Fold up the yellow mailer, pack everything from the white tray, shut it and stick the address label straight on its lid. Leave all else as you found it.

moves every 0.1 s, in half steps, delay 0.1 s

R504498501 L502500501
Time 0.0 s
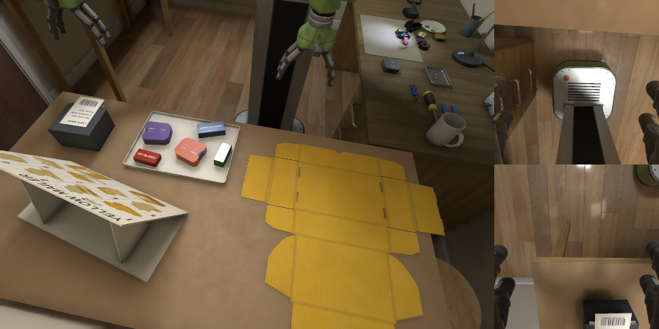C555 R378619446500600500599500486126t518426647i518574647m482574647r482426647e447578474 L549618411500600500401500514126t518574647i518426647m482426647r482574647e590575474

hold
hold
R501498503 L503498503
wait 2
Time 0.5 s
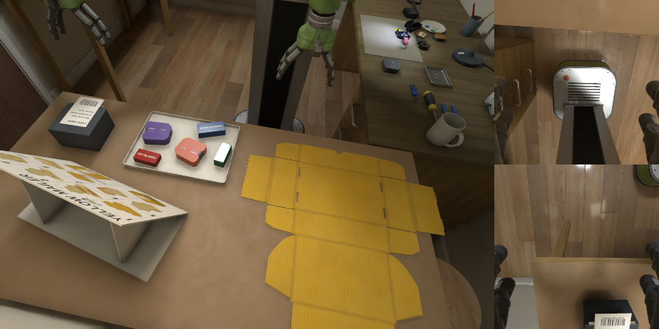C555 R378619446500600500599500486126t518426647i518574647m482574647r482426647e446578474 L549618411500600500401500514126t518574647i518426647m482426647r482574647e590575474

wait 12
R509500497499500502500 L504498499t500499500i500501500m500501500r500499500
R540516473503504509500t500506500i500494500m500494500r500506500 L521496488501492503500t500494500i500506500m500506500r500494500
R578536448505506518500t500512500i500489500m500489500r500511500 L538494475501480503500t500488500i500512500m500512500r500488500
R605542438503508524500t500511500i500489500m500489500r500511500 L547494465503464503500t500489500i500512500m500512500r500488500
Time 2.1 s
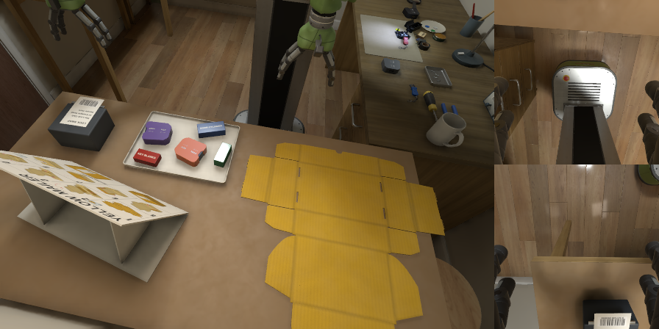C555 R383621442496600501599504484124t518430647i518570647m482570647r482430647e455583473 L551618409499600501401499511124t518570647i518430647m482430647r482570647e590575473

R613536438499510527500t500509499i500490499m500490499r500511499 L548496463503448503500t500491500i500511500m500511500r500489500
R618524448493510527500t500506500i500489500m500489500r500511500 L547496465503432503500t500494500i500511500m500511500r500489500
R621516458489510526500t500505500i500489500m500489500r500511500 L546494469504420501500t500495500i500511500m500511500r500489500
R623504471483510526500t500506500i500488500m500488500r500512500 L546492469504408501500t500495500i500511500m500511500r500489500e501494477
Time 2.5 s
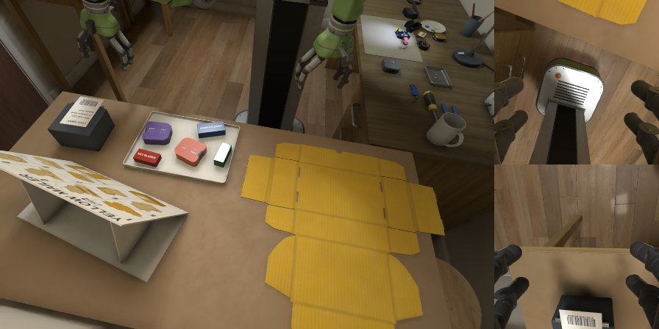C555 R405628430477597501595523478098t518442647i518556647m482556647r482445647e478593478 L561617401496600503404497471096t518558647i518445647m482445647r482555647e590576469

R626494481477508526500t500507500i500489498m500489498r500511498 L544494468506400500500t500493500i500511497m500511497r500489497
R628478489471508524500t500508500i500489493m500489493r500511493 L546496469506394500500t500492500i500511493m500511493r500489493e504488474
R625462497466508520500t500508500i500488487m500488487r500512487 L547496465507390498500t500491500i500512487m500512487r500488487
R616448506461506517500t500508497i500488486m500488486r500512486 L547496465509388499500t500491497i500512487m500512487r500488487e506488470
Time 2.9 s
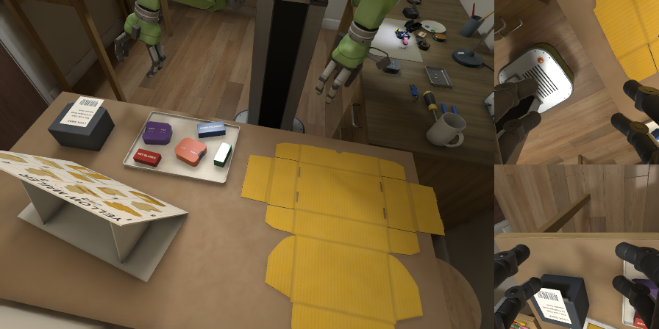C555 R430625426459590487587535467074t518451647i518540643m482540643r482460642e497598496 L570616394494600504448500415073t518549647i518460642m482460642r482540642e591574464

R608436512458504512500t500509494i500489491m500489491r500511491e545480618 L545496466509388499500t500491493i500511491m500511491r500489491e506488468
R599426518458502507500t500509490i500489496m500489496r500511496e528466621 L544496468511390497500t500491490i500510496m500510496r500490496e509490467
R586422520459500503500t500511487i500490499m500490499r500510499 L545496466511394497500t500489487i500509499m500509499r500491499e509492465
R552448515473498499500t500511490i500494499m500494499r500506499 L545498466509402497500t500490490i500506499m500506499r500494499e511494466
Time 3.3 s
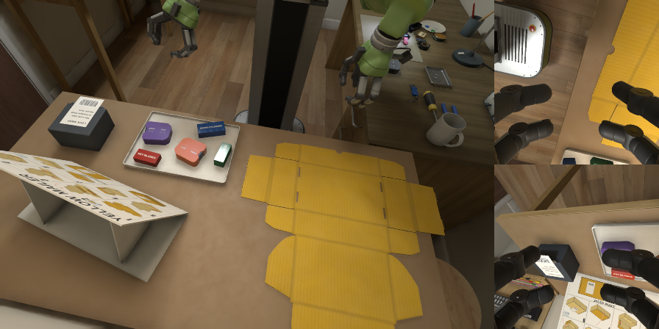C555 R452611428451579464583531454048t518463639i518526631m482526631r482474631e503592520 L579615387491599506524508403047t518537638i518474631m482474631r482526631e592572457

R528480505489498496500t500509494i500496499m500496499r500504499e501494523 L543496466509412497500t500492494i500505499m500505499r500495499e511490466
R546504494505502485500t500507498i500498500m500498500r500502500 L543496466509426497500t500494499
R582514489516504471500t500507499 L543498464509440499500t500495500
R603516488521502463500t500504499i500498499m500498499r500502499 L543498464506456500500t500495500
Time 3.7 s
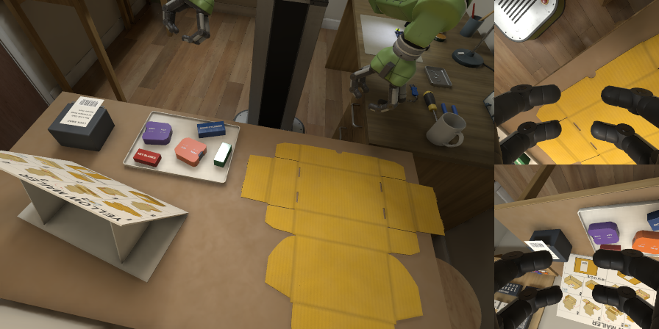C555 R462607428456580460585523452031t518475631i518521631m482521631r482479631e499593519 L588615380489599507574513434031t518526631i518479630m482479630r482521630e595570449

R609516489522502459500t500506498i500492496m500492496r500508496 L542498468504472501500t500496499i500501500m500501500r500499500
R611514490522504459500t500500501i500499500m500499500r500501500 L529498482502486501500t500495498i500505498m500505498r500495498
R611514490522504459500t500503500i500496499m500496499r500504499 Lt500499500i500501500m500501500r500499500
R609516489523502457500t500500501i500504502m500504502r500496502 Lt500499501i500499501m500499501r500501501
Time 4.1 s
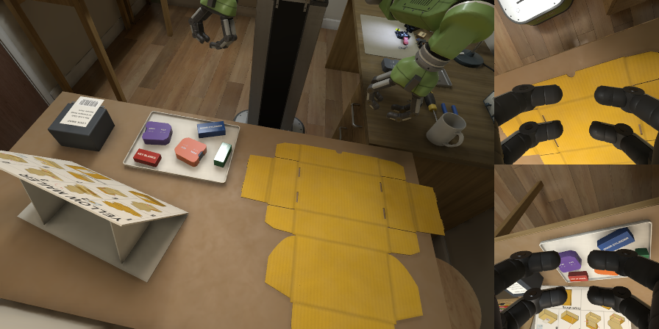C555 R485611426478594473588507452022t518479630i518517629m482517629r482483629e496594506 L595615374486599509585516449022t518520630i518482629m482482629r482518629e597569444

R607518489521502456500
R607518489521504456500
R602514491519504460500 Li500499500m500499500r500501500
R567508495513502475500
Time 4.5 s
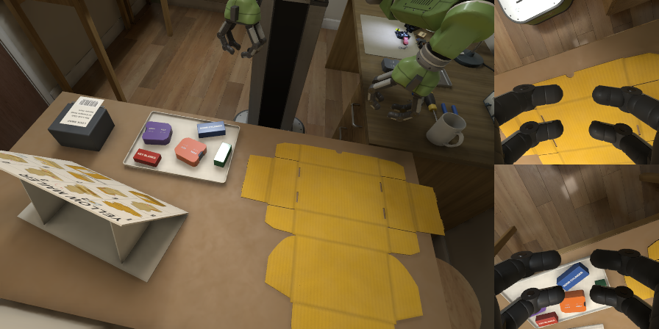C555 R508614424505599488586489450024t518480630i518520630m482520630r482480630e496589498 L595615374487599508585516449024t518520631i518480631m482480631r482520631e597569444

R526502498506500489500
L499498502
R499498504
hold
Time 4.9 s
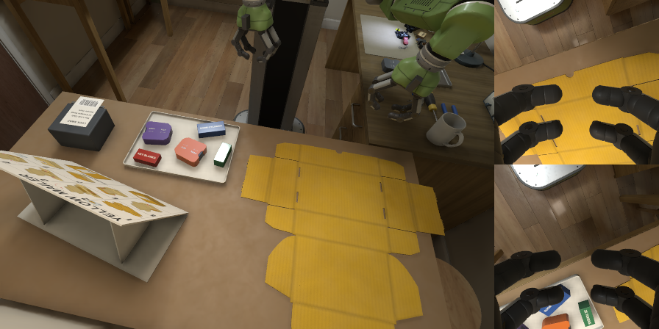C555 R514615423512599492585485449025t518480630i518520630m482520630r482480630e496588496 L595615374487599508585516449024t518520631i518480631m482480631r482520631e597569444

hold
R499500502
L499498504
hold
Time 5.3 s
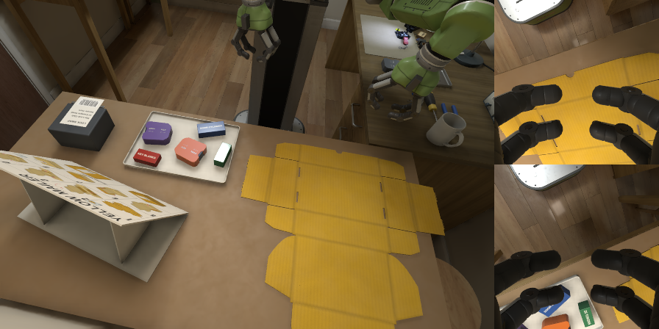C555 R514615423513599492585485449025t518480630i518520630m482520630r482480630e496588496 L595615374487599508585516449024t518520631i518480631m482480631r482520631e597569444

hold
R499498504 L499498502
hold
B503499503
B510497512
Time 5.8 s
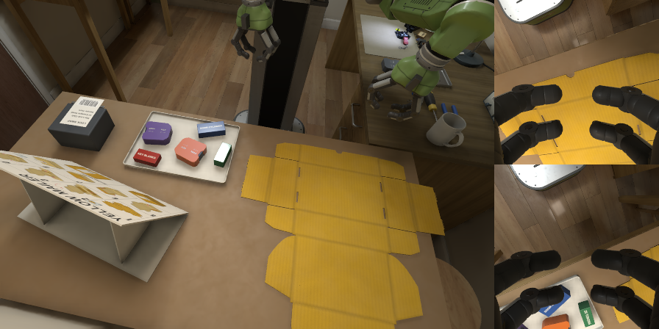C555 R514615424513599492585485449025t518480630i518520630m482520630r482480630e496588496 L595615374487599508585516449024t518520631i518480631m482480631r482520631e597569444

B522494525
R497502495501500498500 B533491537
B543489548
B550487555
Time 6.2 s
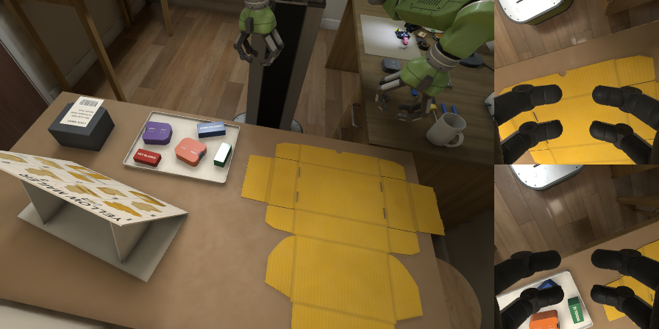C555 R517615413514599493588484456025t518480630i518520630m482520630r482480630e493588479 L602614370486599507588516456024t518520631i518480631m482480631r482520631e598569437

B554487559
B554487560
R503498505 B550488557
B545488551
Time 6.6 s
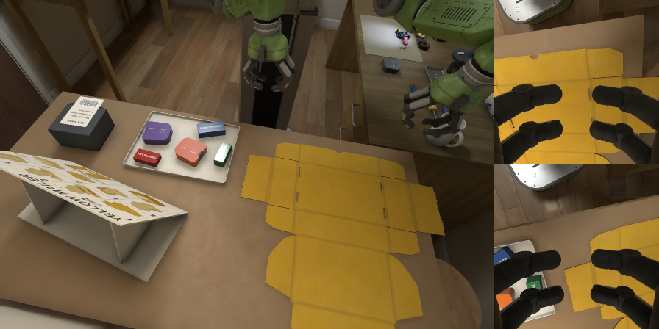C555 R525616386515599496594484471025t518480630i518520630m482520630r482480630e491588450 L616615358485599505595516471024t518520631i518480631m482480631r482520631e602569426

B537490542
B527493530
B514496517
hold
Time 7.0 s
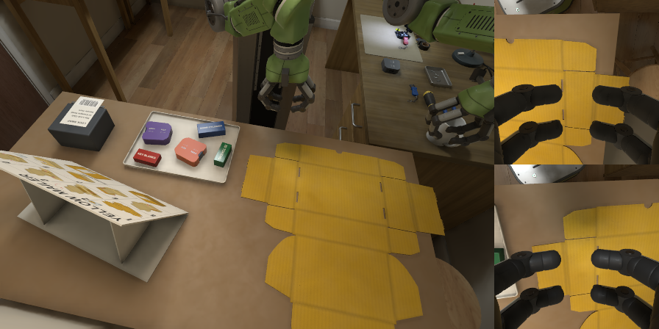C555 R533615371515599498597485481025t518480630i518520630m482520630r482480630e491588434 L627615353485599503597516482024t518520631i518480631m482480631r482520631e604569420

hold
hold
hold
hold
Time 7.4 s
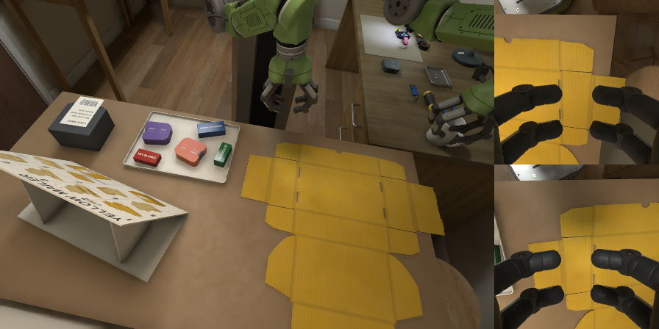C555 R533615372515599497597484482025t518480630i518520630m482520630r482480630e491588434 L627614355485599503597516482024t518520631i518480631m482480631r482520631e604569420

hold
hold
hold
hold
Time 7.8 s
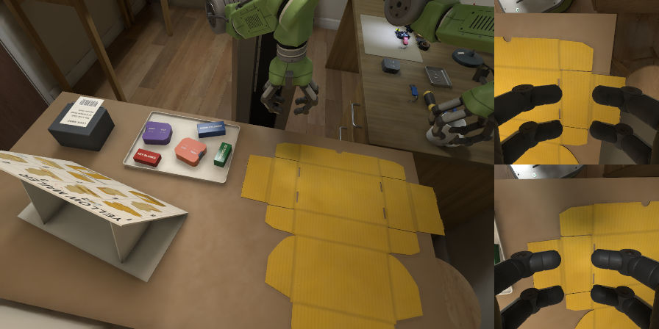C555 R534615371515599498597484482025t518480630i518520630m482520630r482480630e491588433 L627615353485599503597516482024t518520631i518480631m482480631r482520631e604569420

L498498506
R499506502e501508496 L499506502e501508496
R500520500e501520496 L500520500e501520496
R499536497e501536498 L498534499e501534498
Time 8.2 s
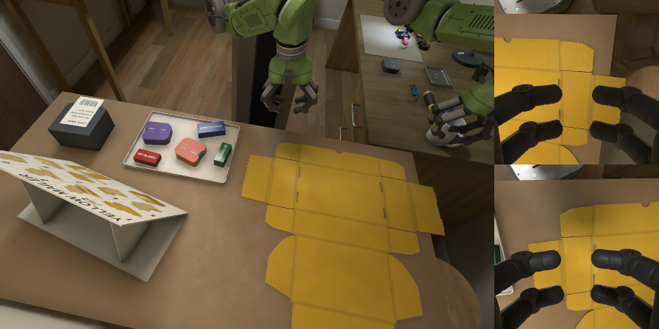C555 R534616371515599497597484482025t518480630i518520630m482520630r482480630e491590433 L627616354485599503597516482024t518520631i518480631m482480631r482520631e604571420

R498548499e500546500 L498546499e500544500
R499558502e499556502 L499556502e500554500
R499554504e499554502 L499554504e500554500
R499550504e500550500 L499548504e500550500
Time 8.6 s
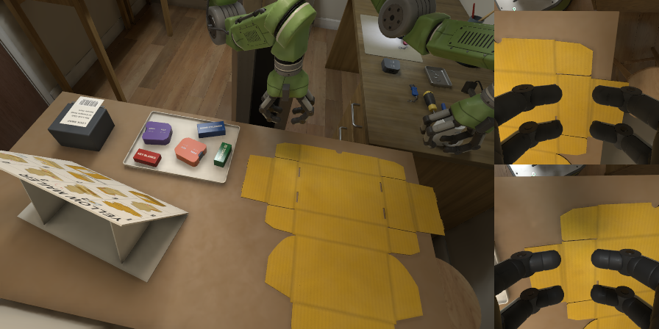C555 R534627371515599498597484482025t518480630i518520630m482520630r482480630e491601433 L627627354485599503597516482024t518520631i518480631m482480631r482520631e604581420

R499544502e501546498 L499544502e501546498
R499546502e501546498 L499544502e501546498
R499544502e501546498 L499544502e501546498
R499546502e501548498 L497546501e500546500
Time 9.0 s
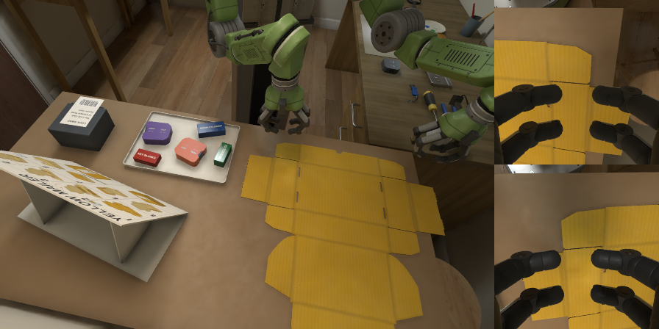C555 R534636371515599497597484482025t518480630i518520630m482520630r482480630e491610434 L627636354485599503597516482024t518520631i518480631m482480631r482520631e604591420

R499546502e501548498 L497546501e501546498
R497542501e501544498 L499542502e501546498
R497534501e501538498 L499532502e501540498
R499520502e501526498 L499518502e503526497
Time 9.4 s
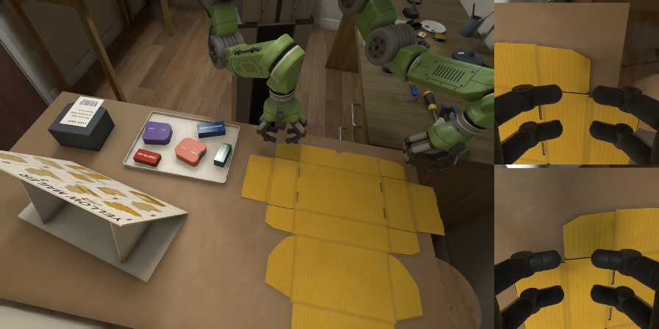C555 R533646371515599497597484482025t518480630i518520630m482520630r482480630e491619433 L627646354485599503597516482024t518520631i518480631m482480631r482520631e604600420

hold
hold
hold
hold
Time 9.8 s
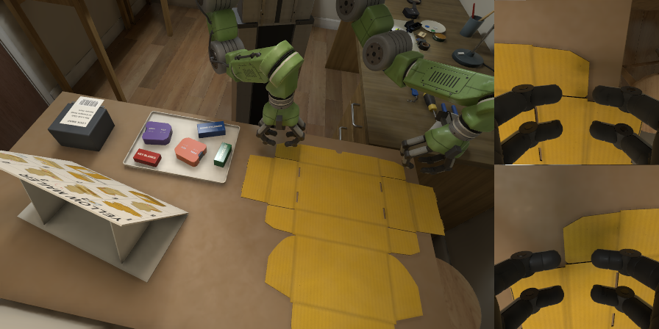C555 R534647371515599497597484482025t518480630i518520630m482520630r482480630e491621433 L627647354485599503597516482024t518520631i518480631m482480631r482520631e604602420

R499520504 L501522504
R500542506 L501542509
R502552507 L501554511
R502548507 L501550509
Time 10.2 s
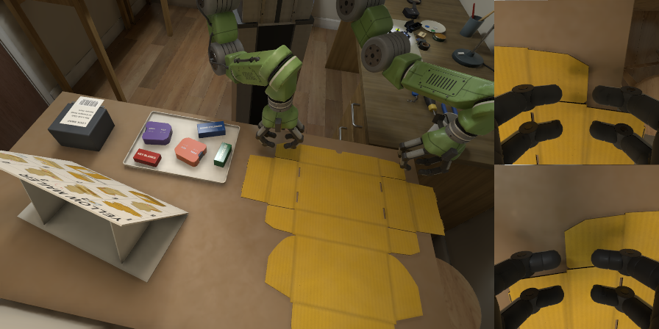C555 R534653372515599498597485482025t518480630i518520630m482520630r482480630e490624435 L627653355484599503597516482024t518520631i518480631m482480631r482520631e604606421

R500538506 L499540508
R499528504 L499526504
R499520502 L497520503
R499518502 L497518501
